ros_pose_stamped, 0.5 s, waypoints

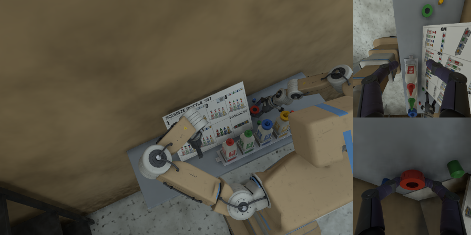R 482 -104 797, 35 36 -87, -71 71 0, 42, tips 0 -29 146, 0 29 146. L 332 303 1060, 0 0 -100, 100 0 0, 55, tips 0 36 146, 0 -35 146. Base. Camera -113 416 2286, 45 -7 -89, -40 -91 -13
right_pose: {position: {x: 0.4816, y: -0.1039, z: 0.7971}, orientation: {x: -0.371, y: 0.892, z: 0.100, w: 0.238}}
right_gripper: {position: 0.0417}
right_thumb: {thumb_x: 0.0000, thumb_y: -0.0288, thumb_z: 0.1458}
right_index: {index_x: 0.0000, index_y: 0.0295, index_z: 0.1463}
left_pose: {position: {x: 0.3321, y: 0.3029, z: 1.0605}, orientation: {x: 0.705, y: 0.709, z: -0.001, w: 0.001}}
left_gripper: {position: 0.0546}
left_thumb: {thumb_x: 0.0000, thumb_y: 0.0361, thumb_z: 0.1455}
left_index: {index_x: 0.0000, index_y: -0.0351, index_z: 0.1462}
base: {forward: 0.0000, left: 0.0000, turn_left: 0.000}

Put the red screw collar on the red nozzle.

right_pose: {position: {x: 0.4594, y: -0.0947, z: 0.8880}, orientation: {x: -0.428, y: 0.866, z: 0.115, w: 0.233}}
right_gripper: {position: 0.0267}
right_thumb: {thumb_x: 0.0000, thumb_y: -0.0051, thumb_z: 0.1379}
right_index: {index_x: 0.0000, index_y: -0.0046, index_z: 0.1333}
left_pose: {position: {x: 0.3321, y: 0.3029, z: 1.0605}, orientation: {x: 0.706, y: 0.709, z: -0.001, w: 0.001}}
left_gripper: {position: 0.0550}
left_thumb: {thumb_x: 0.0000, thumb_y: 0.0355, thumb_z: 0.1455}
left_index: {index_x: 0.0000, index_y: -0.0345, index_z: 0.1462}
